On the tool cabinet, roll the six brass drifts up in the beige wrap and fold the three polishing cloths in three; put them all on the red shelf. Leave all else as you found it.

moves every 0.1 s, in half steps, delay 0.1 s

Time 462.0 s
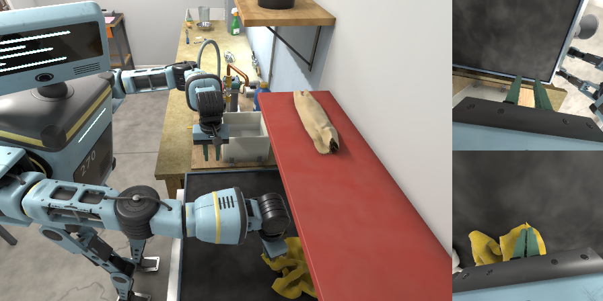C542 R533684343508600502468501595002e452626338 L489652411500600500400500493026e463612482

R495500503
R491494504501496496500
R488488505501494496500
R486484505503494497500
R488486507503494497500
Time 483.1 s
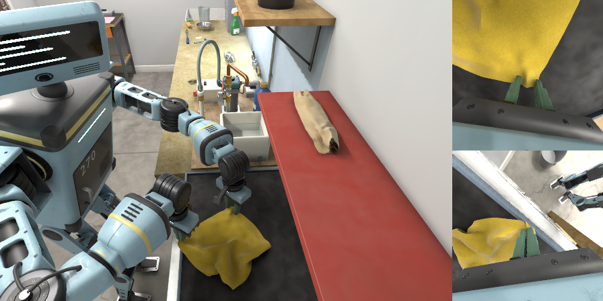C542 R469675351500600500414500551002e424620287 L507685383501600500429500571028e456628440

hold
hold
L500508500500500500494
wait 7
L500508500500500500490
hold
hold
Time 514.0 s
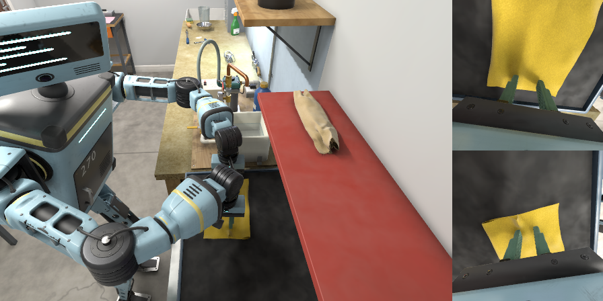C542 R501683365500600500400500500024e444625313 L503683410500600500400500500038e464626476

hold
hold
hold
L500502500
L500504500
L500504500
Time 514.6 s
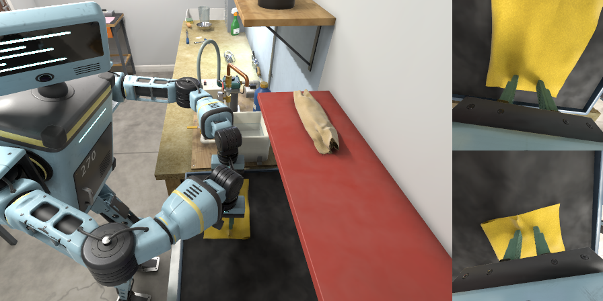C542 R501683365500600500400500500024e444625313 L503684410500600500400500500038e464626476

L500504500
L500504500
L500506500
L500506500
L500500500
hold
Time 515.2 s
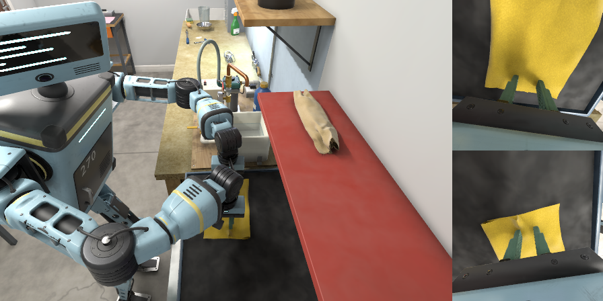C542 R501683365500600500400500500024e444625313 L503685410501600500400501500038e464627476

hold
hold
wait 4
R500504500
hold
R500506500
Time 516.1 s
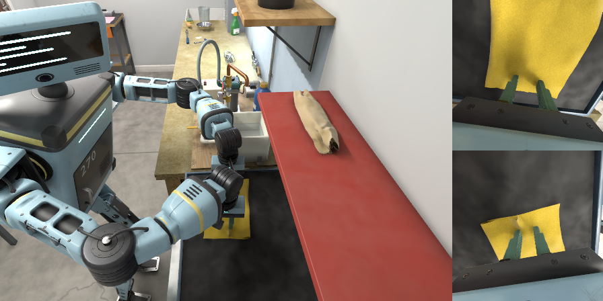C542 R501683365500600500400500500024e444626313 L503685410500600500400500500038e464627476

R500504500
R500506500
R500506500
R500506500
R500500500
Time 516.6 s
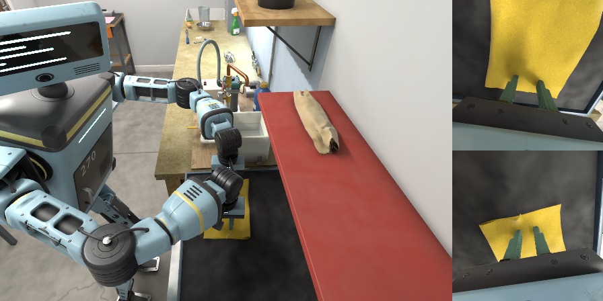C542 R501684365500600500400500500024e444626313 L503685410500600500400500500038e464627476

hold
hold
L500500500
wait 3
R502502501500500500510 L500500500500500500503
R506502500 L502502501
R508502500 L504504501
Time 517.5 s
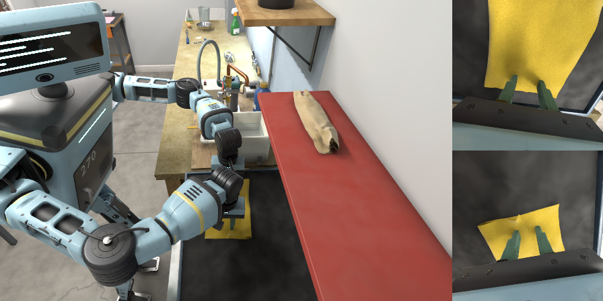C542 R502684365500600500400500500034e444626313 L503685410500600500400500500041e464627476

L502506501
R502504501
hold
hold
R502504501500500500510 L502506501500500500503
R506504500
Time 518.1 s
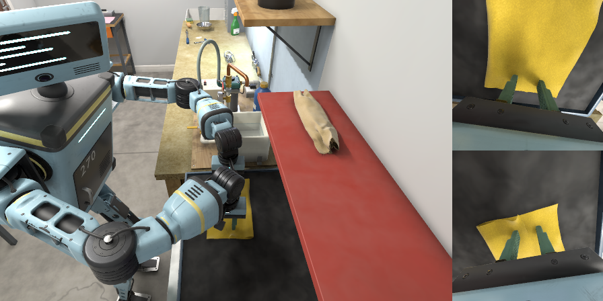C542 R502684365500600500400500501041e444626314 L503685410501600500400501500044e464627476

R508504500 L502504501
hold
R504502501 L502504501
hold
hold
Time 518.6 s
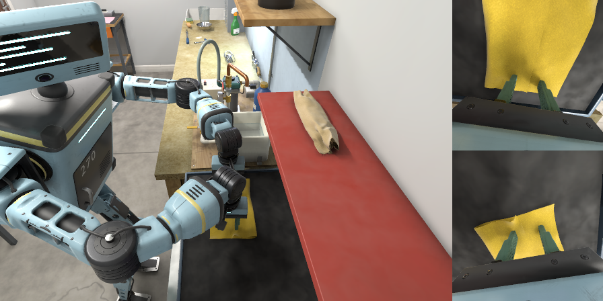C542 R503684366500600500400500501044e445626315 L504685410501600500400501500044e464627476

hold
R502496501500496500500 L501498498500496500500
R502492501501492498500 L501492498500492500500
R502492501501494498500 L501492498
hold
hold
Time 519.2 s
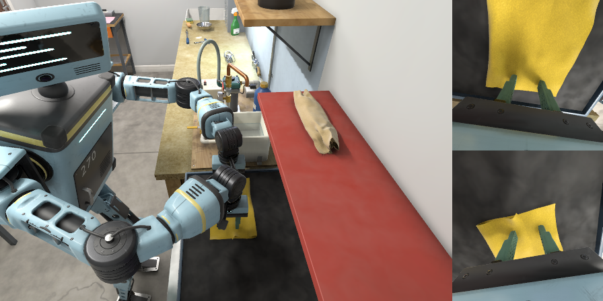C542 R504683366501600500400501497044e445625314 L504684410501600500400501496044e464626476

L500500500
R500500500
R500500500500500500488 L500500500500500500492
R502500501500498500500
R506500502 L502500501501498498500
R508500502501498498500
R508500500501496498500 L502500501501498498500
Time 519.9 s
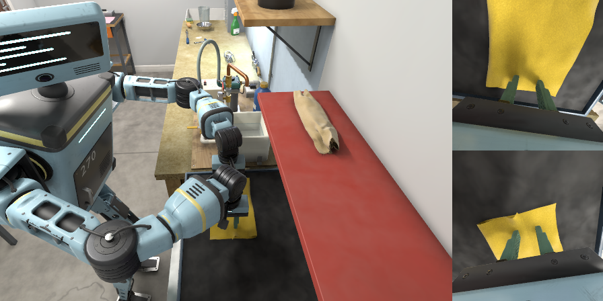C542 R504683366501600500400501496032e445625315 L504684410502600500400502496036e464626476

R510502501501496498500 L499500502501496498500
R510502501
R508502500501498498500 L500502500498498499500
hold
R502500501
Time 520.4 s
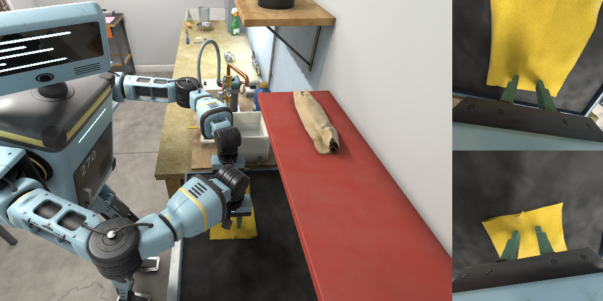C542 R507683366503600500400503493032e445625316 L504684410503600500400503493036e464626476

L500500500
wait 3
L500504500
hold
L500506500
hold
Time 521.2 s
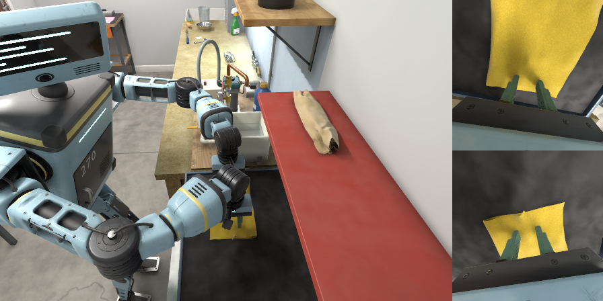C542 R507683366503600500400503493032e446625316 L504684410503600500400503493036e464627476

L500506500
L500506500
L500506500
L500500500
hold
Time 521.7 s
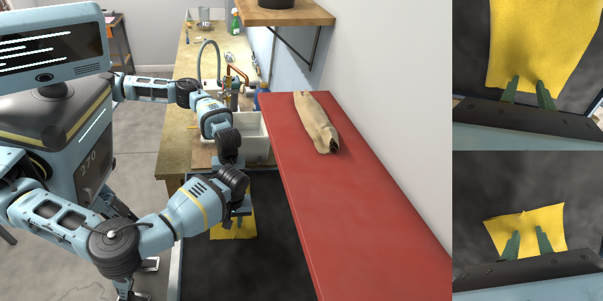C542 R507683366503600500400503493032e446625316 L504685410503600500400503493036e464627476

hold
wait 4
R500502500
R500504500
R500506500
R500506500
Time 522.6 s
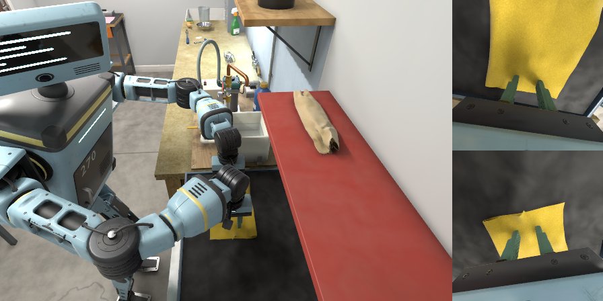C542 R507683366503600500400503493032e446626316 L504685410503600500400503493036e464627476

R500506500
R500506500
hold
R500500500
hold
hold
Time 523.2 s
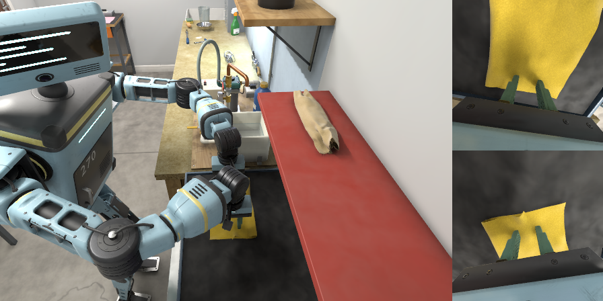C542 R507684366503600500400503493032e446626316 L504685410503600500400503493036e464627476

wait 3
R502500501500500500510 L502500501500500500506
R506500500 L504502501
R508500500 L504504499
L502506499
hold
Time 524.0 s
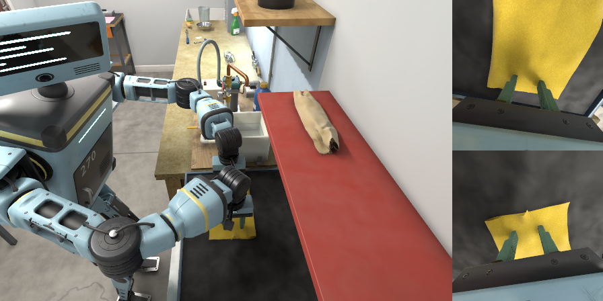C542 R508684366503600500400503493042e446626317 L505685410503600500400503493042e464627476

hold
R500500500499500502500 L502506501499500502500
R498500499499500504500 L504504501
L504504501
R500498500499500502500 L502504501500498500500
hold
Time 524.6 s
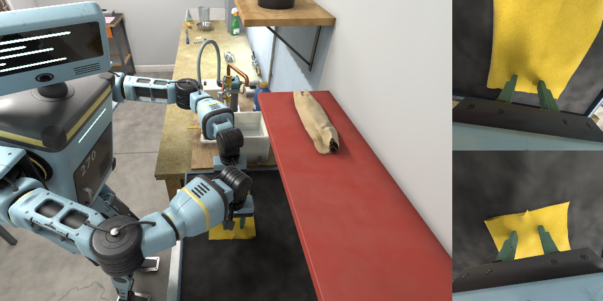C542 R508684366501600500400501493042e446626318 L505685410501600500400501493042e464627475

L502504501500500500500
hold
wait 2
R500504500
R500508500 L500506500
R501510498 L500508500
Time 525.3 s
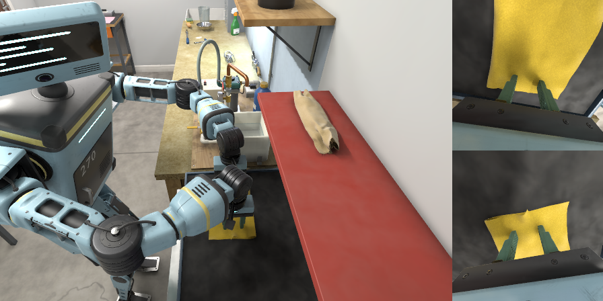C542 R508684366501600500400501493042e446626318 L505685410501600500400501493042e464627475

R501510498
hold
hold
R501510498499500502493 L500508500500500500493
hold
R500510500
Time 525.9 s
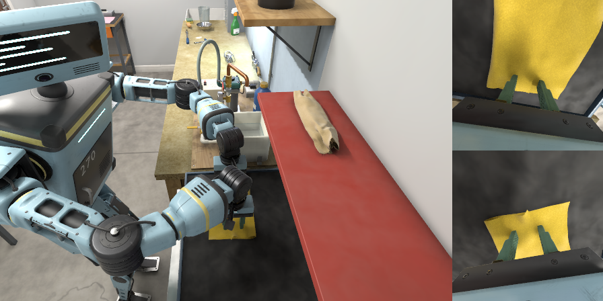C542 R508684366502600500400502493036e446626318 L505685410501600500400501493035e464627475

L501506502
R500508500
hold
L502506501500500500504
hold
L502506501500500500497
hold
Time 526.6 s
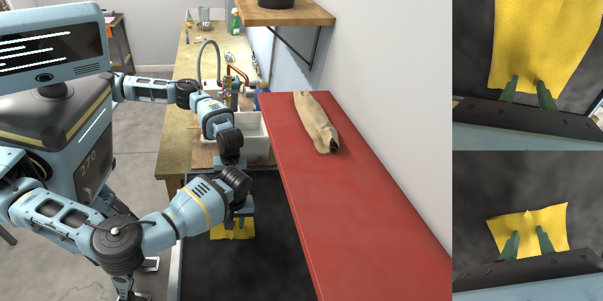C542 R508684366502600500400502493035e446626318 L505685410501600500400501493039e464627475

hold
hold
hold
R498508499500500500494 L500508500500500500493
hold
R500510500
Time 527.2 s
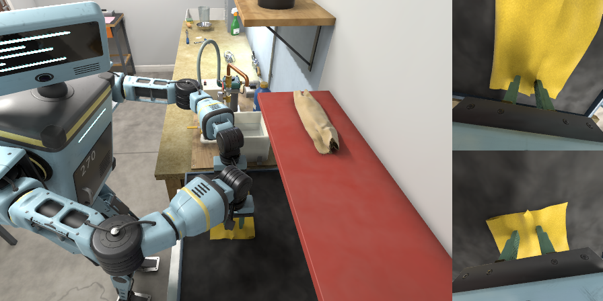C542 R508684366502600500400502493030e446626318 L505685410502600500400502493029e464627475

hold
hold
hold
L502510501500500500504
hold
hold
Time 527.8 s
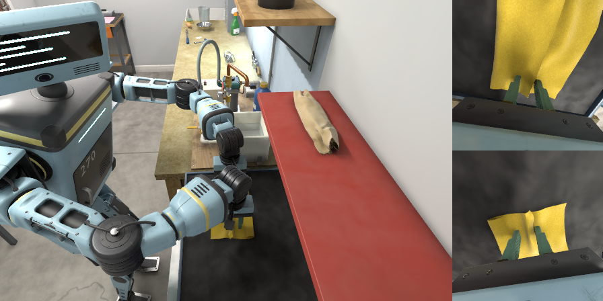C542 R508684366502600500400502493030e446626318 L505685410502600500400502493033e464627475

L499510502501500502497
hold
L500508500500500500500
hold
hold
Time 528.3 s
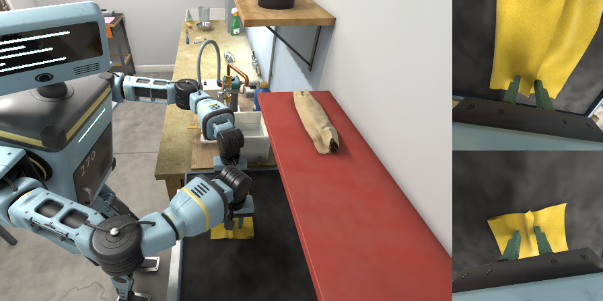C542 R508684366502600500400502493030e446626318 L505685410501600500400501493030e464627475

R501510498499500502492 L500510500500500500492
hold
L501508502
R498508499
R498510499
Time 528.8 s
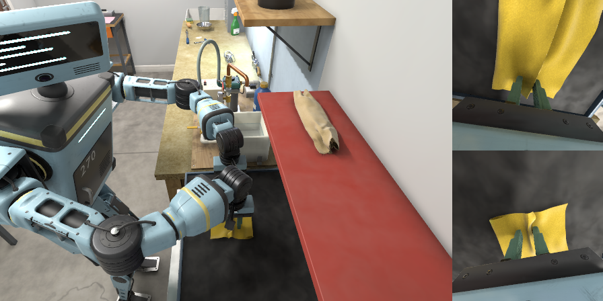C542 R508684366502600500400502493022e446626318 L505685410502600500400502493022e464627475

hold
L499508502499500502504
R498510499499500502504
hold
hold
L500508500500500500504
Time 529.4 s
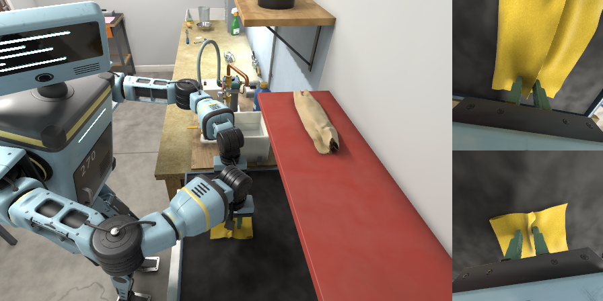C542 R508684366502600500400502493026e446626318 L505685410501600500400501493026e464627475

R500510500501500502497 L502508501500500500497
hold
hold
hold
hold
R498510499499500502490 L499508502500500500490
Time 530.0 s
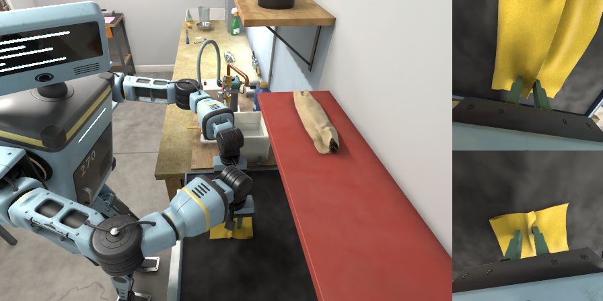C542 R508684366502600500400502493023e446626318 L505685410502600500400502493023e464627475

hold
R498508499
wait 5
R498510499499500502493 L500508500499498502493
R498510499499500502493 L500508500499498502493
R499510498499500502495
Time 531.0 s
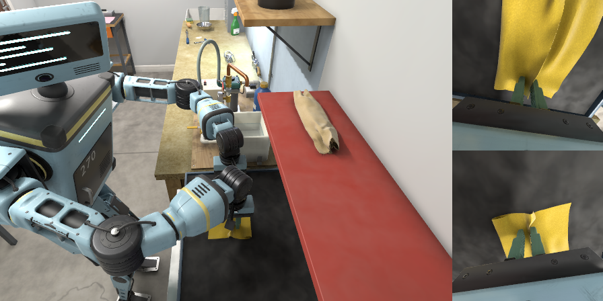C542 R508684366502600500400502493006e446626318 L505685410502600500400502493004e464627475

L499508502502500501495
R501508498
hold
R501510498500500500500 L500508500499500502500
hold
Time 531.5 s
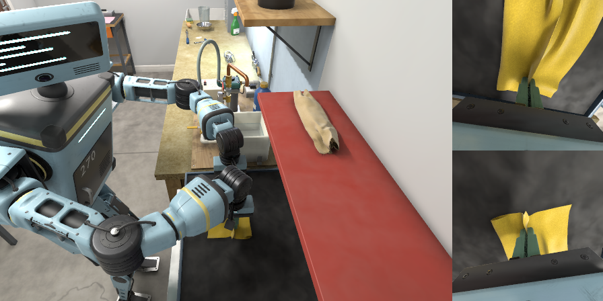C542 R508684366501600500400501493002e446626318 L505685410502600500400502493003e464627475

R501508498
hold
hold
hold
R501510498
hold
hold
hold
R501508498
hold
hold
hold
R502510499
hold
hold
R500508500
hold
R501510498
hold
hold
R501508498
hold
hold
hold
R500510500
hold
hold
R501508498
hold
hold
hold
R500510500
hold
hold
R501508498
hold
hold
hold
R500510500
hold
hold
R501508498
hold
hold
hold
R500510500
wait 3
R501508498 L500506500
R501504498 L499500502
R499498498 L498494501500500500500
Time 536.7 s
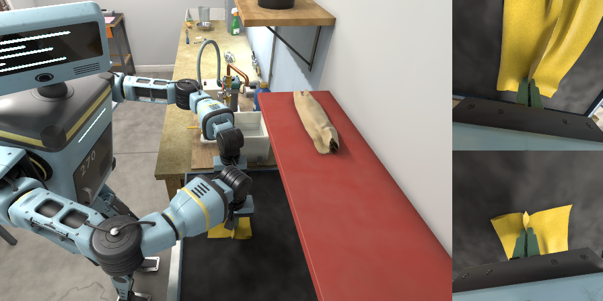C542 R508684366502600500400502493002e446626318 L505685410501600500400501493003e464627475

R498488499 L498484499
R498480499 L498476499501500498500
R498474499501500498500 L496474501
R496474499499500498500 L494474500501500498500
R496474501499500498500 L494472500
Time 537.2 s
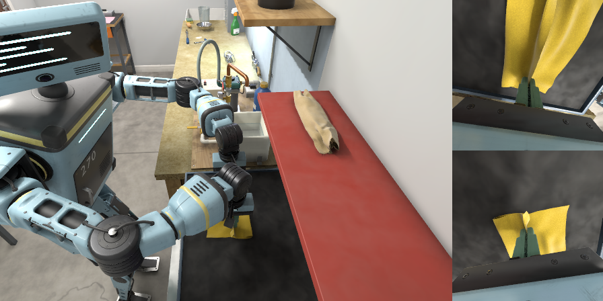C542 R507679366502600500400502493002e446623316 L504680410502600500400502493003e464624476

R496476499501500496500 L496474501499500496500
R496474499501500496500 L494474498499500496500
R495474497499500496500 L494474498502500494500
R492474498500500494500 L494474498502500494500
R493474496502500492500 L492476498500500492500
